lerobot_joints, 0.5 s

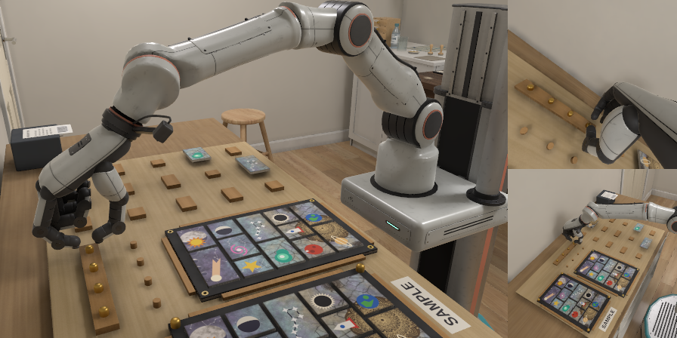R joints -9 42 59 -22 49 3, 864 122 37, 0 0 -100, 100 -3 0, 5, tips 25 48 155, 25 86 157, 9 62 105, -14 57 94, -30 55 85. Torso joints 380. Base. Camera 910 820 442, -41 -82 -39, -89 45 0
{"j1.pos": -8.8, "j2.pos": 42.3, "j3.pos": 59.5, "j4.pos": -22.4, "j5.pos": 49.1, "j6.pos": 2.8, "grip.pos": 4, "thumb_x.pos": 24.5, "thumb_y.pos": 47.8, "thumb_z.pos": 154.6, "index_x.pos": 25.4, "index_y.pos": 86.1, "index_z.pos": 156.5, "middle_x.pos": 8.9, "middle_y.pos": 61.6, "middle_z.pos": 105.5, "ring_x.pos": -14.1, "ring_y.pos": 57.3, "ring_z.pos": 93.8, "little_x.pos": -30.0, "little_y.pos": 55.2, "little_z.pos": 84.5, "t1.pos": 380.3, "forward.pos": 0.0, "left.pos": 0.0, "turn_left.pos": 0.0}

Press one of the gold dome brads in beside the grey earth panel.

{"j1.pos": -8.8, "j2.pos": 42.5, "j3.pos": 60.6, "j4.pos": -22.2, "j5.pos": 47.4, "j6.pos": 4.3, "grip.pos": 3, "thumb_x.pos": 24.5, "thumb_y.pos": 48.2, "thumb_z.pos": 154.9, "index_x.pos": 25.4, "index_y.pos": 86.0, "index_z.pos": 156.4, "middle_x.pos": 8.7, "middle_y.pos": 61.6, "middle_z.pos": 105.9, "ring_x.pos": -14.0, "ring_y.pos": 57.3, "ring_z.pos": 94.3, "little_x.pos": -29.5, "little_y.pos": 55.2, "little_z.pos": 84.5, "t1.pos": 380.4, "forward.pos": -0.1, "left.pos": -0.2, "turn_left.pos": 0.0}
